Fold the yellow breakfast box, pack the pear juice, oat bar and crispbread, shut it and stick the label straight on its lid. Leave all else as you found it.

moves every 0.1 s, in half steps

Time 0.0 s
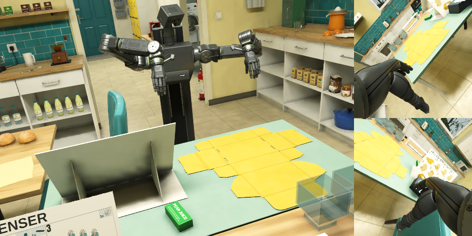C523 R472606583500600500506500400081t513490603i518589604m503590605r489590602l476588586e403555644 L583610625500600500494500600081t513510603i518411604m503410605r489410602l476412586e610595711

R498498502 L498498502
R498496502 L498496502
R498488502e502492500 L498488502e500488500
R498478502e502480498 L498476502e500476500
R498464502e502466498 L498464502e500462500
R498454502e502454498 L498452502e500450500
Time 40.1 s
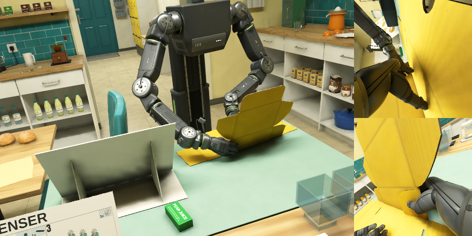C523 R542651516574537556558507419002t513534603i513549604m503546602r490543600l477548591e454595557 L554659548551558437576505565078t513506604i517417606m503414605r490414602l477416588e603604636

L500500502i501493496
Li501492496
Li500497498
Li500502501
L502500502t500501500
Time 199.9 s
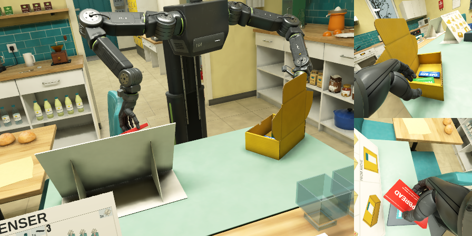C523 R445620512534587464425548545052t512509605i518574605m503574605r489574602l477570591e410522558 L612628559453587486509520598027t513480604i517441605m503440605r489441602l477438591e639558651

R648498553518536476500 L528482519504444546500
R649500550520534478500 L530482517505446548500
R649500548521532480500 L531480515506446546500
R650500544521532482500 L533480514506444546500
R651498540521530484500 L535480512506444546500
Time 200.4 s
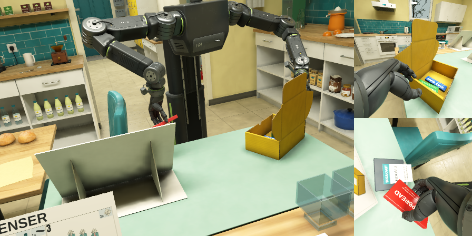C523 R474619521538586466445551567052t512509605i518574605m503574605r489574602l477570591e415530546 L618624561437571468467512594027t513480604i517441605m503440605r489441602l477438591e638559661

R652498531522532486500t502524496 L545480502506442546500
R653500525522534488500 L556478486504442544500
R655502517523538490500e597560405 L573478464504442542500
R657506512523542492500e606556410 L585476444504442542500
R658508506525546493500e619550415 L577480441502450534500
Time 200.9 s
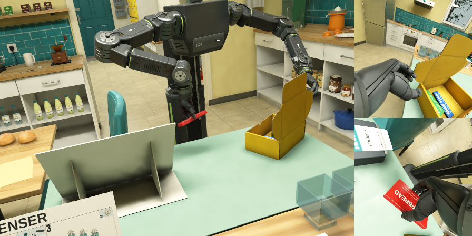C523 R504620525536588469467543584052t513509605i518574605m503574605r489574602l477570591e431542528 L629619556435552445432493573027t513480604i517441605m503440605r489441602l477438591e637559663

R657512504528552497500 L552486460
R657514504528558499500 L525492479500484510500
R657516502531562503500
R657516500531568504500
R658518498534572508500
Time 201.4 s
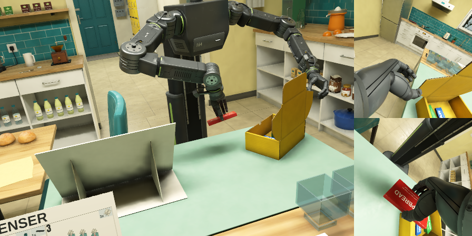C523 R534623525525594475502525597052t513509605i518574605m503574605r489574602l477570591e455552515 L636617551439547436424486563027t513480604i517441605m503440605r489441602l477438591e638559659

R657520492534578510500
R656524486537582512500
R655528480537588514500
R654530474539592515500
R628526477533580514500
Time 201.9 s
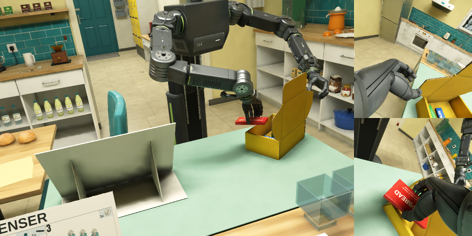C523 R564628522505599491553505585052t513509605i518574605m503574605r489574602l477570591e481562514 L636617551439547436424486563027t513480604i517441605m503440605r489441602l477438591e638559659

R583518485522552508500 L498498502
R539508493
R512502498502510500500
hold
hold
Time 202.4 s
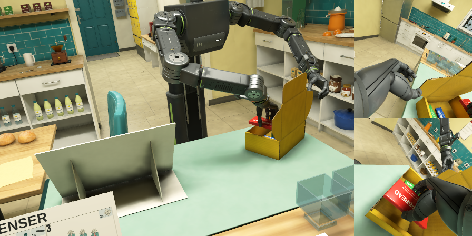C523 R574631521500600500570500571052t513509605i518574605m503574605r489574602l477570591e490564515 L636617551439547436424486563027t513480604i517441605m503440605r489441602l477438591e638559659

hold
hold
hold
R496500501 L496498499
hold
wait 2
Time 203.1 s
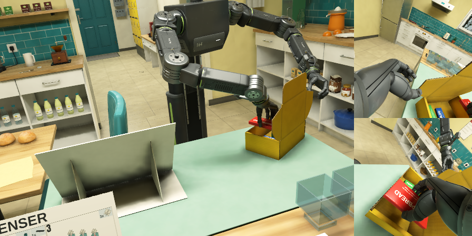C523 R574631520500600500571500571052t513509605i518574605m503574605r489574602l477570591e490565515 L636617551438547436424486563027t513480604i517441605m503440605r489441602l477438591e638559659

hold
R511540494
R524580487
R524620487
R515634493 L498500500
R504618499
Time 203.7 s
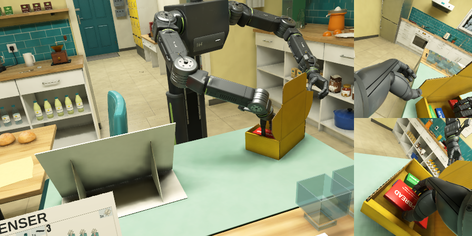C523 R577646518500600501571500571052t513509605i518574605m503574605r489574602l477570591e499572521 L636617551439547436424486563027t513480604i517441605m503440605r489441602l477438591e638559659

R498590502
R494554503
hold
hold
hold
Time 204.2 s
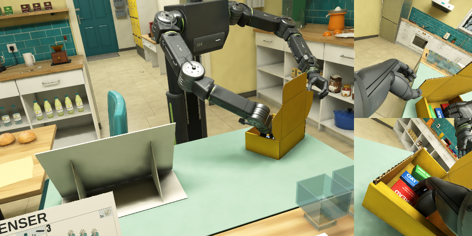C523 R577658519500600500571500571052t513509605i518573605m503574605r489574602l477570591e504578527 L636617551438547436424486563027t513480604i517441605m503440605r489441602l477438591e638560659

Rt500524496i499487500r501497500
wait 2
Rt500518497i500490500m501495500
R500498502t500506500i500497500m500498500r500499500
Rt500499500i500501500m500501500r500501500l500501500
R503492504t500499500i500501500m500501500r500502500l500502500
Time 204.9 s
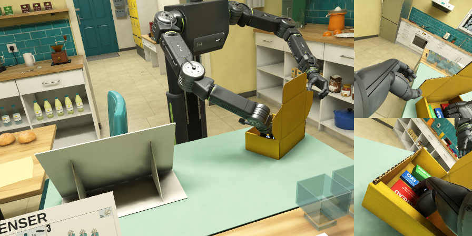C523 R578658519500600500571500571055t513507605i518574605m503574605r490574602l477570591e504578527 L636617551438547436424486563027t513480604i517441605m503440605r489441602l477438591e638560659

R501466504t500499500i500502500m500502500r500502500l500503500
R499432504t500499500i500502500m500503500r500503500l500503500
R495384507t500499500i500502500m500502500r500501500
R489354508502500500500t500498500i500501500m500501500r500499500l500502500
R484366503506506501500t500498500i500499500m500499500l500503500
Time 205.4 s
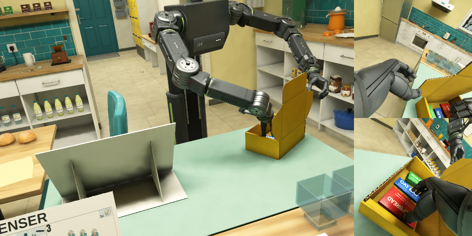C523 R578644519500600499571500571059t513505605i518577605m503577605r490576602l477575591e498571520 L636617551438546436424486563027t513480604i517441605m503440605r489441602l477438591e638560659

R474400492514516501500t500502500i500498500m500497500r500498500l500496500
R463440476527532503500t500509500i500492500m500492500r500493500l500489500
R452464460539548503500t500511500i500489500m500488500r500488500l500488500
R444476449547558504500t500511500i500489500m500488500r500488500
R439482444551562503500t500505500i500492500r500495500l500501499
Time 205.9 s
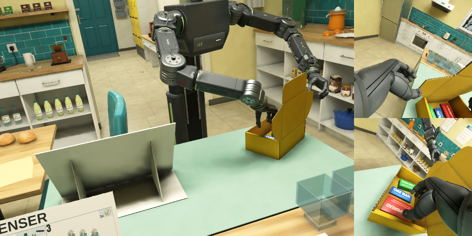C523 R571630515500599517584491553039t513514605i517566606m503566605r490565602l477564592e486566516 L636617551438546436424486563027t513480604i517441605m503440605r489441602l477438591e638560659

R435482445551562503500t500505499i500497499m500499499r500496500l500499500
R432484447549562503500t499500500i500498500m500498500l500497500
R430482450547560504500t500501500i500499500m500499500r500497500
R430482452547560504500t501508499i500494500m500497500l500498500
R435482453547560504500t500502500i500498500
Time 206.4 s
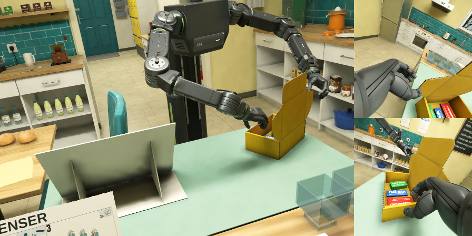C523 R559626505512588546598482509030t513519604i517561605m503562605r490560602l477561592e472567517 L636617551438547436424486563027t513480604i517441605m503440605r489441602l477438591e638560659

R439482454547560504500t500504499i500498500
R446482451545558504500t499497500m500499500
R453482452545558502500
R466482449545558502500
R482482446547560504500
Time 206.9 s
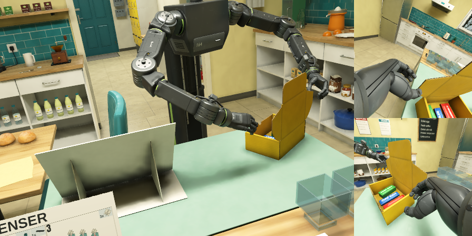C523 R550622496532571563593489465027t512520604i517559605m503560605r490560602l477561592e461566519 L636617550438547436424486563027t513480604i517441605m503440605r489441602l477438591e638560659

R512482443547560504500
R545482437547560504500
R584482434545560502500
R604484434543556502500
R587486452531542503500
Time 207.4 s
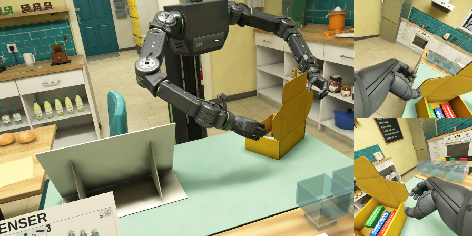C523 R559618484557551565572508431028t512519604i517559605m503560605r490560602l477561592e467567518 L636617550439547436424486563027t513480604i517441605m503440605r489441602l477438591e638560659

hold
hold
R506496499
hold
hold
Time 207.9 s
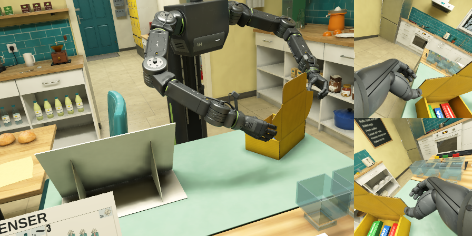C523 R566617480563546562564514424028t512519604i517559605m503560605r490560602l477561592e472567517 L636617551439547436424486563027t513480604i517441605m503440605r489441602l477438591e638560659

R513500516e505494495 L486498488500498500500
R526500530500502500500t500502500i500497500m500498500r500497500l500497500e507488493 L473498474t500498500i500502500m500502500r500503500l500503500
R536498540500504500500t500504500i500495500m500496500r500495500l500495500e506484491 L461498462500496500500t500496500i500504500m500505500r500506500l500505500
R540496544500506500500i500495500m500496500r500495500l500495500e509484492 L458498459t500496500i500504500l500505500
R540498544500510500500t500503500i500495500m500496500r500495500l500495500e511484492 L456498459500492500500t500496500i500504500m500505500r500505500l500505500e494524469
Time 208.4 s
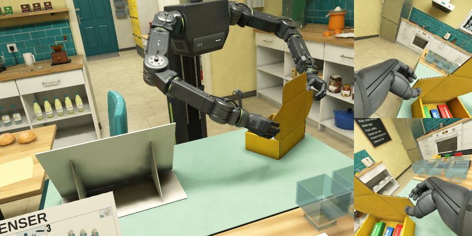C523 R570617484564547561563514423022t512522604i517556605m503557605r490557602l477558592e472565515 L632617547439547436423486562022t513478604i517443605m503443605r489444602l477442592e638561655

R538498542500512500500t500503500i500496500m500496500r500496500l500496500e509482492 L459498463500488500500t500496500i500504500m500505500l500504500
R528498533500516500500m500496500e505484493 L464498472500484500500i500504500l500503500
R517496525500520500500t500503500m500497500e497484494 L474496482500480498500t500497499i500502499m500501499
R504496520500530500500t500503500e485486497 L481498495500470500500t501484494i500509497m500504498
R495498517500540500500t501508498i500495498m500498499e477490498 L482498503500460500500t503473488i500514495m500507497e470556516
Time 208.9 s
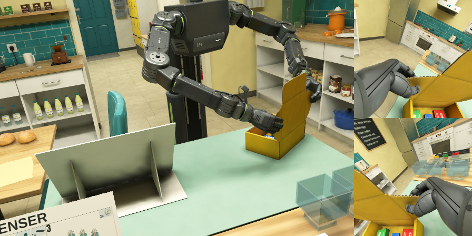C523 R577617490570547554555514418014t513525604i517551605m503552605r490552602l477553592e472561514 L626617540446547430418486555011t513473604i517449605m503449605r489448602l477446592e636566653

R491498516500548498500t500500501i501500500m500499500e472502505 L483498509500452500500t504471485i499515494m500509497r500503500l501502500e460568517
R489500516500550500500t500505499i500497499m500499500e472518511 L484498511500448500500t503478489i499510496m500506498r501506498
R489500518500552500500t501513495i500494498m500497499l500499500e473538521 L484498511498446500500t503483492i499509497e450574503
R489500520500552502500t500499501i500502501m500500501e477554529 L483500509498446500500t503488495i501506498m501504499l500503499e446576494
R491500520500552500500m500501501e484566537 L481500507498444500500t502493497i501503499m501503499r500503499l500502500e438578485
